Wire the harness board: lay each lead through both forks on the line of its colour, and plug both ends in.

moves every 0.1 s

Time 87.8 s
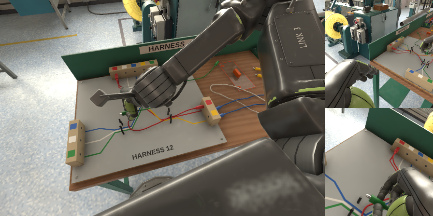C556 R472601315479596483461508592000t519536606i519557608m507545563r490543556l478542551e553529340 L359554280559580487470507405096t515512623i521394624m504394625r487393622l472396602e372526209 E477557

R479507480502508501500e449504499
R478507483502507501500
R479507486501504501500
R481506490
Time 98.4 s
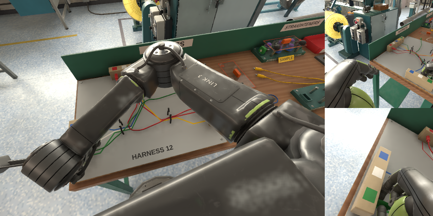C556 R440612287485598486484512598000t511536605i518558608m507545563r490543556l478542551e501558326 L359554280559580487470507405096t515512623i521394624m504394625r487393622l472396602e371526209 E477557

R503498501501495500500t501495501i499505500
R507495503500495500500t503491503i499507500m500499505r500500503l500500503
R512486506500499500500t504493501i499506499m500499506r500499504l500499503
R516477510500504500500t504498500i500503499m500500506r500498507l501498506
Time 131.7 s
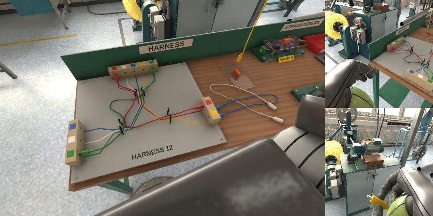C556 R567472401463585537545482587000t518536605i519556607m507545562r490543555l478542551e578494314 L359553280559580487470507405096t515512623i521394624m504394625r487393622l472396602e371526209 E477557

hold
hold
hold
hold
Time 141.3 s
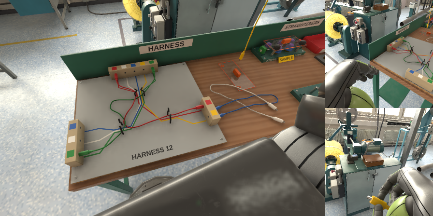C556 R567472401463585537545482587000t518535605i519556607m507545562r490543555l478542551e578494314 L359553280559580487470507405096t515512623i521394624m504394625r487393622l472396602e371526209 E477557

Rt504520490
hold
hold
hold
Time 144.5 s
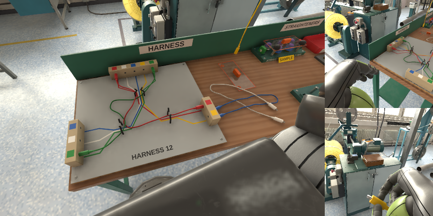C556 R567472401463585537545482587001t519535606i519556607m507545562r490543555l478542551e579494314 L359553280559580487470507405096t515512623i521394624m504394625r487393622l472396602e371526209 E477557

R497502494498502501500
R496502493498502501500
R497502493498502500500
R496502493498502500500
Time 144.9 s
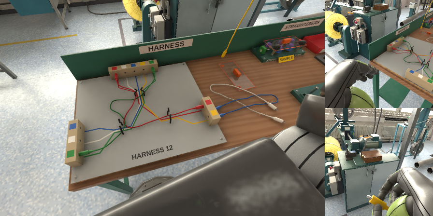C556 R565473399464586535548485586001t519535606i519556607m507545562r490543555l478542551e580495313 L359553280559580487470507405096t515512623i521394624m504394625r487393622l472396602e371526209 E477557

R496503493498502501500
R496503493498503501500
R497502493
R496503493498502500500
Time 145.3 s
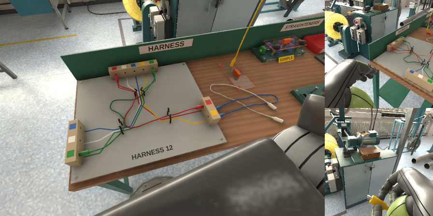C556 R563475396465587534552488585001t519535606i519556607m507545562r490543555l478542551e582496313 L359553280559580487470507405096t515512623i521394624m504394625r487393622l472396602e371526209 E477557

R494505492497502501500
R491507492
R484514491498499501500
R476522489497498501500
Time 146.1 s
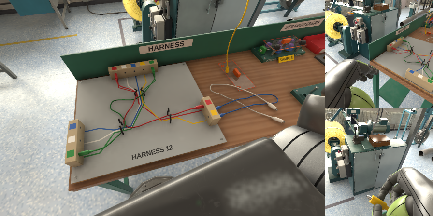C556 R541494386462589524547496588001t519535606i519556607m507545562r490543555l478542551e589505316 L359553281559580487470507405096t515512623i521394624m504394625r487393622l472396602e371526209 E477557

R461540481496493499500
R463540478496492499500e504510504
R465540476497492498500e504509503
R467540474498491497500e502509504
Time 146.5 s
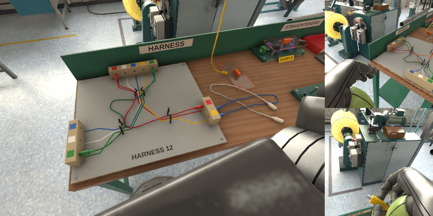C556 R526510378462591516539500592001t519535606i519556607m507545562r490543555l478542551e592509318 L359553280559580487470507405096t515512623i521394624m504394625r487393622l472396602e371526209 E477557

R467541473499491497500e499508506
R467542472499491497500e497507507
R468541472499492497500e494505508
R470542472498492497500e491504509
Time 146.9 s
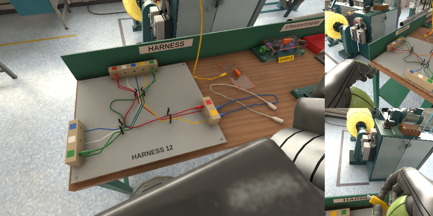C556 R509532365465593510525499597001t519535606i519556607m507545562r490543555l478542551e590513321 L359553281559580487470507405096t515512623i521394624m504394625r487393622l472396602e371526209 E477557

R473543472498493497500e489503509
R475545471499494497500
R476546470500495498500
R478546471500496498500
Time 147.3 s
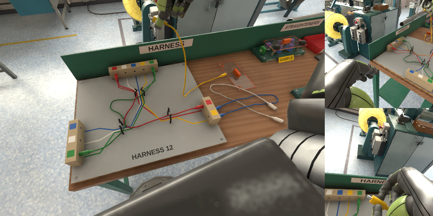C556 R497552352468595506516500599001t519535606i519556607m507545562r490543555l478542551e584514325 L359553281559580487470507405096t515512623i521394624m504394625r487393622l472396602e371526209 E477557

R478547470499497498500
R477547470499499498500e464500516
R477547470499506498500
R477545470499513498500
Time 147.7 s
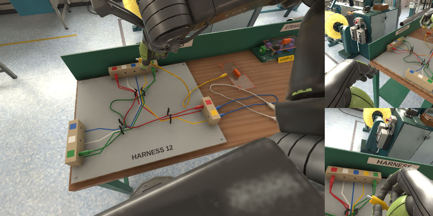C556 R487573339472596505517500598001t519535606i519556607m507545562r490543555l478542551e568515333 L359553281559580487470507405096t515512623i521394624m504394625r487393622l472396602e371526209 E477557

R476544470499522499500
R476543471499529500500e412506503
R479539473499530500500e419505493
R483532477499527500500e435512490
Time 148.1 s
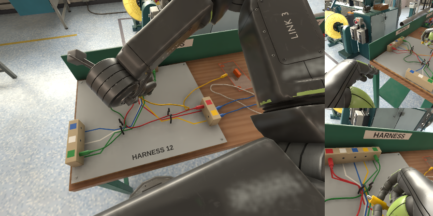C556 R477592327478596514553500585001t519535606i519556607m507545562r490543555l478542551e533517334 L360554281559580487470507405096t515512623i521394624m504394625r487393622l472396602e372526209 E477557

R489522484500519500500
R494513490500511500500
R498506495499506500500
hold
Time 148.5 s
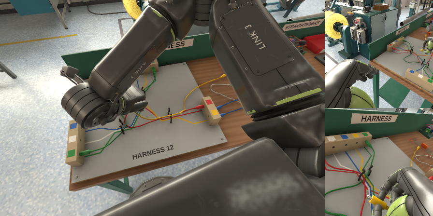C556 R473599323482597518569500572001t519535606i519555607m507545562r490543555l478542551e520522333 L360553281559580487470507405096t515512623i521394624m504394625r487393622l472396602e372526209 E477557

hold
hold
hold
hold
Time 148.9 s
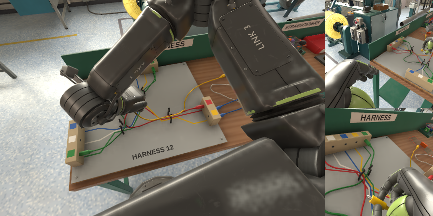C556 R473599323482597518569500572001t519535606i519555607m507545562r490543555l478542551e520522332 L360553281559580487470507405096t515512623i521394624m504394625r487393622l472396602e372526209 E477557

R501498501
hold
hold
hold
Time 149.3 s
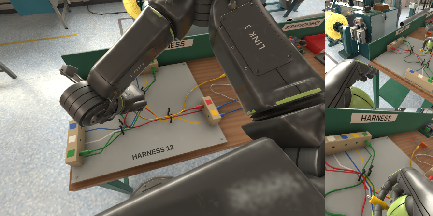C556 R473599323482597518569500572001t519535606i519555607m507545562r490543555l478542551e520522333 L360553281559580487470507405096t515512623i521394624m504394625r487393622l472396602e372526209 E477557

R502500502500504501500
R503501505500509501500
R505502510500516500500
R507503516500523500500e495500498
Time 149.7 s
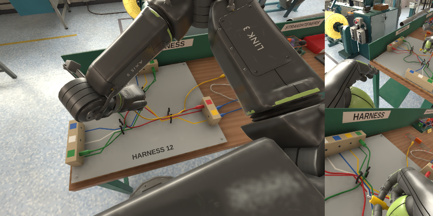C556 R474599326484597520578500562001t519535606i519556607m507545562r490543555l478542551e520524333 L360553281559580487470507405096t515512623i521394624m504394625r487393622l472396602e372526209 E477557

R507505523500525500500e497497498
R506504530500524500500e500502501
R506504535500518500500
R505504536500511500500
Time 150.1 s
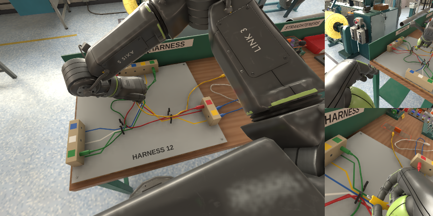C556 R476602338492597525595500532001t519535606i519556607m507545562r490543555l478542551e521525334 L360554281559580487470507405096t515512623i521394624m504394625r487393622l472396602e372526209 E477557

R502504534501506500500
R499504530
R496506525
R496506522500500501500
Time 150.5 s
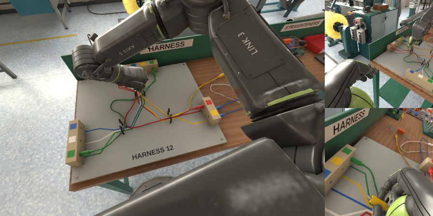C556 R476605352493597525596500527001t519535606i519556607m507545562r490543555l478542551e522528335 L360554280559580487470507405096t515512623i521394624m504394625r487393622l472396602e372526209 E477557

R496506519
R497506517
R498508515e496512501
R500509513e499513502
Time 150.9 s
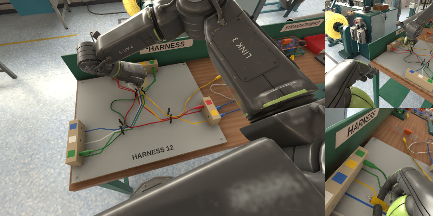C556 R474607359493597525596500527001t519535606i519556607m507545562r490543555l478542551e521532335 L360554281559580488470507405096t515512623i521394624m504394625r487393622l472396602e372526209 E477557

R502509511
R504506509
R508501507498500500500t501522488i505479482
R511496506496500501500
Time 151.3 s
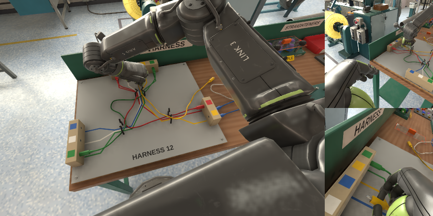C556 R475611364493597524596500527001t518535606i519556607m507545562r490543555l478542551e522535336 L360554280559580487470507405096t515512623i521394624m504394625r487393622l472396602e372526209 E477557

R515492506494500501500
R517492506492499501500
R516496507493499501500
R513501507495499500500
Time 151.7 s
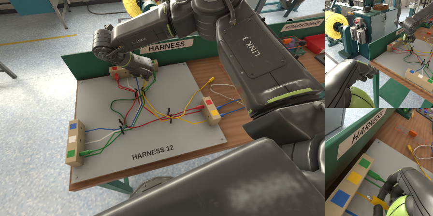C556 R481609366491598515596504527000t518535606i519556607m507545562r490543555l478542551e529533338 L360553280559580487470507405096t515512623i521394624m504394625r487393622l472396602e372526209 E477557

R508504504497500500500
R504504502
hold
hold
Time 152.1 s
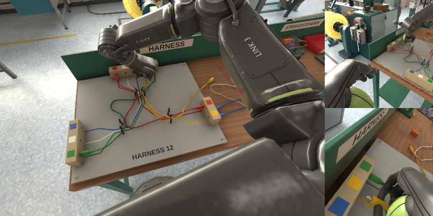C556 R483610368491599511596506527000t518535606i519556607m507545562r490543555l478542551e531534339 L360554280559580487470507405096t515512623i521394624m504394625r487393622l472396602e372526209 E477557

R501499499500499500500
hold
hold
hold
R502500502499502500500
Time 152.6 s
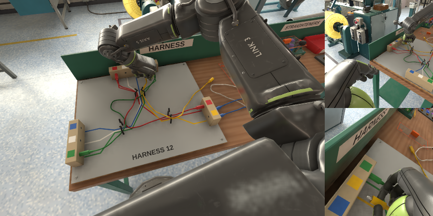C556 R483610368491599511596505528000t518535606i519556607m507545562r490543555l478542551e531534339 L360553280559580487470507405096t515512623i521394624m504394625r487393622l472396602e372526209 E477557

R502502504498503500500
R501503507498503499500
R500502508498503499500
R500501509499503500500
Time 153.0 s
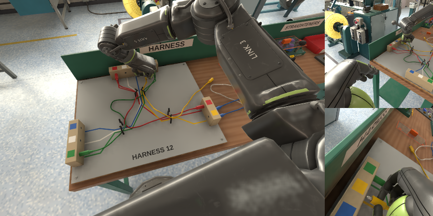C556 R483612371493599508597505523000t518535606i519556607m507545562r490543555l478542551e528536338 L360553280559580488470507405096t515512623i521394624m504394625r487393622l472396602e372526209 E477557

R500500509500503501500
R500501510500504500500
R499501511500506500500
R498500513500507501500
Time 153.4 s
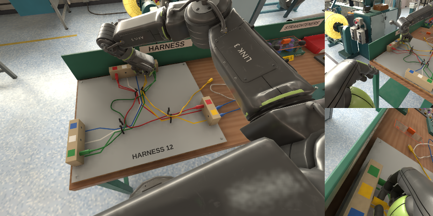C556 R482612374494599508598505518000t516535606i519556607m507545562r490543555l478542551e525538339 L360553281559580488470507405096t515512623i521394624m504394625r487393622l472396602e372526210 E477557

R498501513501507501500
R498501513501506501500t506522486i505479485
R498501511500504501500
R499501511
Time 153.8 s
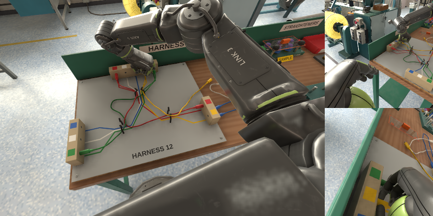C556 R481612377495600509600504507000t514537605i518557608m507545562r490543555l478542551e521541338 L360553281559580488470507405096t515512623i521394624m504394625r487393622l472396602e372526211 E477557

hold
hold
hold
R499501510t505516491i504483488
R500501509501499501500t502506497i501493497
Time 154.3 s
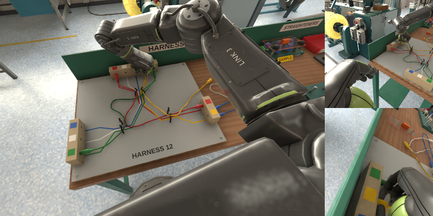C556 R481612377495599509600504507000t513537605i518557608m507545562r490543555l478542551e521541338 L360553281559580488470507405096t515512623i521394624m504394625r487393622l472396602e371526211 E477557

R500500507501497501500t500499500i500501500
R501500505500496501500t501496501i500502500
R503500501499495501500t501494501i500504499
R504498497499495501500t502491502i499508499m500499505r500498504l500498504
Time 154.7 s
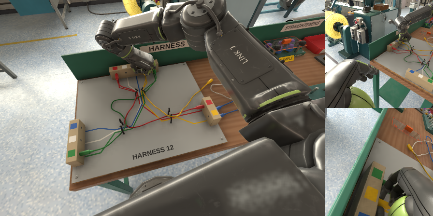C556 R481611376494599509599505512004t514533606i518559608m507545562r490543555l478542551e524539338 L360554281559580487470507405096t515512623i521394624m504394625r487393622l472396602e372526210 E477557

R507490495500497501500t503495500i499508499m500498507l500499503
R512481494t503498500i499508500m500499508r500498507l501498506
R521473494500504500500i499506500m500500506l501499502
R530470494500510500500i500500501m500500505r500500502l500500502
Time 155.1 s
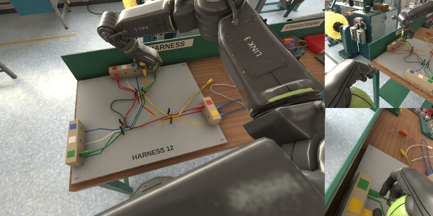C556 R488603373494599509599505510012t517529606i517568607m507544572r490541562l478539556e530534338 L360553280559580487470507405096t515512623i521394624m504394625r487393622l472396602e372526209 E477557

R541474495500516500500i500498500r500500502l500500502e529482503
R550482495499521499500i500497500r500500502l500500503e532480500
R556490495499524498500l501500502e536485499
R559496494499525498500r500500502l501500502e540494500
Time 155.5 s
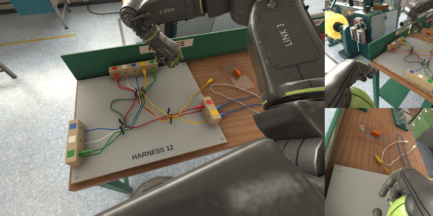C556 R510596371499599510597503478011t517529606i517566608m507543574r490541564l478540558e545525339 L360553280559580487470507405096t515512623i521394624m504394625r487393622l472396602e372526209 E477557

R560502494499524499500i500499500e543499499
R558506494499524499500r500499501
R555515494498523499500
R550523494498521499500
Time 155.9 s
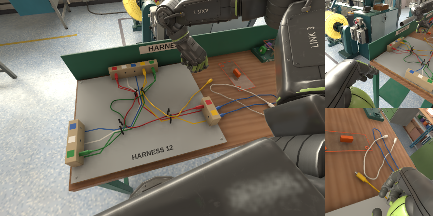C556 R534601368503600508584502445010t517529606i517565608m507543574r490540566l479539559e564527338 L359553280559580488470507405096t515512623i521394624m504394625r487393622l472396602e371526209 E477557

R542527495499517499500
R534527497500514499500
R524521498500510499500
R516513498500506500500
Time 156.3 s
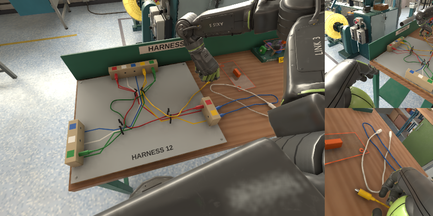C556 R547612366506600506572500430010t517529606i517565608m507543574r490540566l479540559e574533336 L359553280559580487470507405096t515512623i521394624m504394625r487393622l472396602e371526209 E477557

R507505499500503500500
R503501499
hold
hold
R504501500498499502500
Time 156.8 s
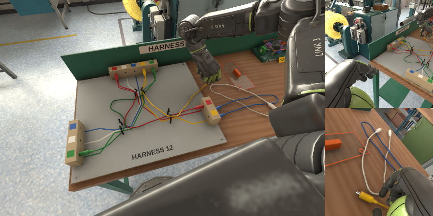C556 R548613366506600506570500429010t517529606i517565608m507543574r490540566l479540559e575534336 L359553280559580487470507405096t515512623i521394624m504394625r487393622l472396602e371526209 E477557

R508505501497498504500
R511510502496498504500
R511512502496498504500
R508510501
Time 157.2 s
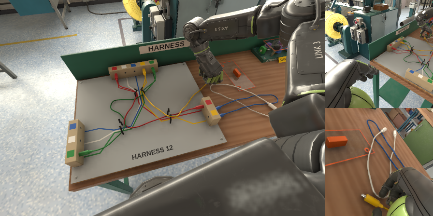C556 R551616367501600501572500431010t517529606i517565608m507543574r490540566l479540559e577537336 L359553280559580487470507405096t515512623i521394624m504394625r487393622l472396602e371526209 E477557

R503507501499499501500
R501503500
hold
hold
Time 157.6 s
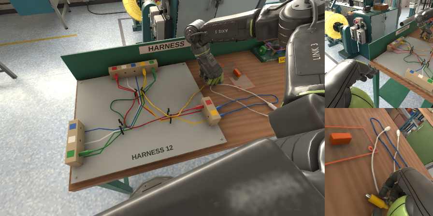C556 R552619367500600499573500432010t517529606i517565608m507543574r490540566l479540559e577538336 L359553280559580487470507405096t515512623i521394624m504394625r487393622l472396602e371526209 E477557

hold
Rt501505500i501495500
hold
Ri500495500
Rt500502500i500495500
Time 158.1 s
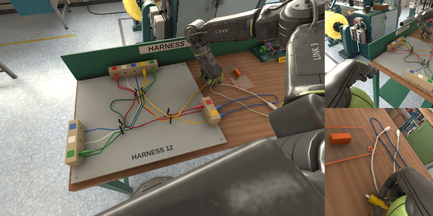C556 R552619367500600500573500432003t518533606i518560608m507543574r490540566l479540559e577538336 L359553280559580487470507405096t515512623i521394624m504394625r487393622l472396602e371526209 E477557

Ri501495500
Rt500497500i501495500
Rt500502498i501496498
Rt501513493i502489493m500500498r500501498l500500498
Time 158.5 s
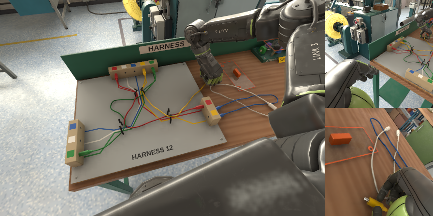C556 R552619367500600500573500432003t518532606i519556608m507543574r490540566l479540559e577538336 L359553280559580487470507405096t515512623i521394624m504394625r487393622l472396602e371526209 E477557

Rt503522487i504483487m500500497r500500497
Rt503524484i504480483m500500497l501500497
R501496499t504526483i505477483m500500497r500500497
R501491499t504526482m500500497r500500497l501501498
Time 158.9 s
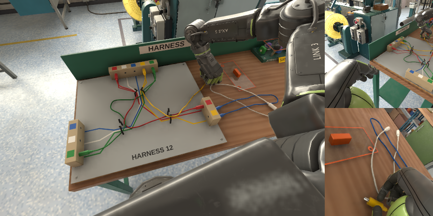C556 R552618367500600500573500432002t518533608i519555607m507543570r490540563l479540557e577538336 L359553280559580487470507405096t515512623i521394624m504394625r487393622l472396602e371526209 E477557

R501485499t504527480i505479485m500500497l500500498
R502479499t502523484i503484490m500500497r500500497l500500498
R502478500t502520487i504483489m500500497l500500498
R501482500i504483488m500500497r500501497l500501498
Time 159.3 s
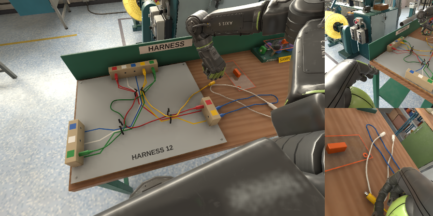C556 R552610367500600500573500432000t519541605i520549605m507544567r490540559l479540554e579534335 L359553280559580487470507405096t515512623i521394624m504394625r487393622l472396602e371526209 E477557

R501490499t503521485i505481486m500500497l500501498
Rt503522484m500501498l500501498
Rm500501498r499501499
hold
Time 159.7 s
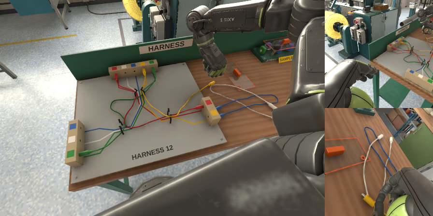C556 R552608367500600500573500432000t518541605i520549606m507544563r490541557l478541552e580533334 L359553280559580487470507405096t515512623i521394624m504394625r487393622l472396602e371526209 E477557

R500501498501502500500t502517487i503487489m500500501r500501500
R498503496502505499500t501503495i501501497r500500503l501498502
R497505494502509497500t499489501i498515502m499499507r500499504l501498506
R495507493503512496500t499484503i498518503r500499508l500499505
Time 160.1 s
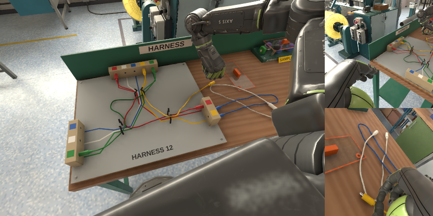C556 R551610366503600502566500425000t518537604i519557606m506544567r490541560l479539555e579534335 L359553280559580487470507405096t515512623i521394624m504394625r487393622l472396602e371526209 E477557

R495507494503511497500m500500506r500499506l500499503
R497505495503509497500t500493501m500500506r500500504l500500502
R499502496t500499499i500501500r500500502
R500501498500502500500t500501499l500500502
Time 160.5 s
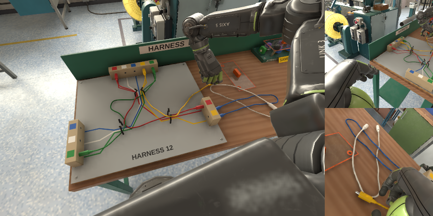C556 R549612364507600505557500418014t517526606i518568608m506543574r490540566l478539558e578535335 L359553280559580487470507405096t515512623i521394624m504394625r487393622l472396602e371526209 E477557

Ri500499500
Rt500501500i500499500
Rt500501500
R504501499499500502500t500501500i499499500
R508505499498500504500t500501500
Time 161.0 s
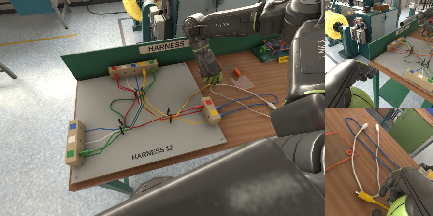C556 R549612364506600504557500418012t517527606i518566608m506543575r490540566l478539559e578536335 L359553280559580487470507405096t515512623i521394624m504394625r487393622l472396602e372526209 E477557

R512511500496500506500t500501500i500499500
R513515501495499507500t500501500i500499500
R510513500497499505500
R505509500499500502500
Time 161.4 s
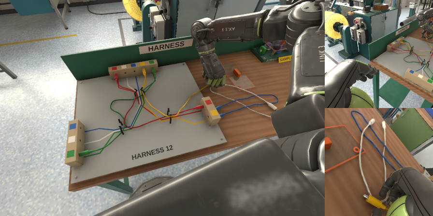C556 R553618364498600498557500418011t517528606i517566608m506543575r490540566l478539559e581539334 L359553280559580487470507405096t515512623i521394624m504394625r487393622l472396602e371526209 E477557

R501504500
hold
hold
hold
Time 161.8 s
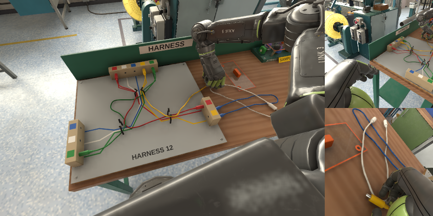C556 R554619364497600498557500418011t517529606i517566608m506543575r490540566l478539559e581540334 L359553280559580487470507405096t515512623i521394624m504394625r487393622l472396602e371526209 E477557

Rt500502500i500497500
Rt500504500i501495500
Rt500504500i501495500
Rt500503500i501495500
Rt500502500i500495500
